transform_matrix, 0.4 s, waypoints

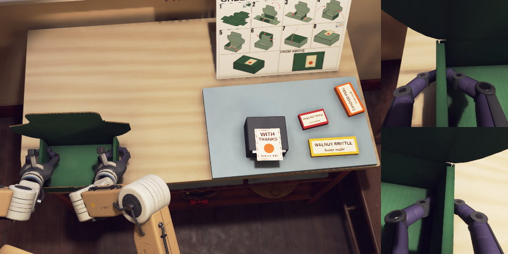R 533 -118 37, 76 -12 -64, 3 -98 21, 4, tips 0 -18 145, 0 2 145. L 535 107 41, 77 0 -63, 0 -100 0, 3, tips 0 8 145, 0 -12 146. Base. Camera 65 -315 1389, 37 -2 -93, -3 -100 1
right matrix: 0.654 0.028 0.756 0.533 0.179 -0.977 -0.119 -0.118 0.735 0.213 -0.643 0.037; gripper: 0.004; thumb: 0.000 -0.018 0.145; index: 0.000 0.002 0.145
left matrix: 0.634 -0.003 0.774 0.535 -0.004 -1.000 -0.001 0.107 0.774 -0.002 -0.634 0.041; gripper: 0.003; thumb: 0.000 0.008 0.145; index: 0.000 -0.012 0.146
base: 0.000 0.000 0.000

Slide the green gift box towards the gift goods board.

right matrix: 0.654 0.028 0.756 0.533 0.180 -0.976 -0.119 -0.118 0.735 0.214 -0.644 0.037; gripper: 0.000; thumb: 0.000 0.000 0.137; index: 0.000 -0.025 0.127
left matrix: 0.634 -0.004 0.774 0.535 -0.005 -1.000 -0.001 0.106 0.774 -0.003 -0.634 0.041; gripper: 0.000; thumb: 0.000 -0.011 0.135; index: 0.000 0.017 0.130
base: 0.010 -0.058 0.016
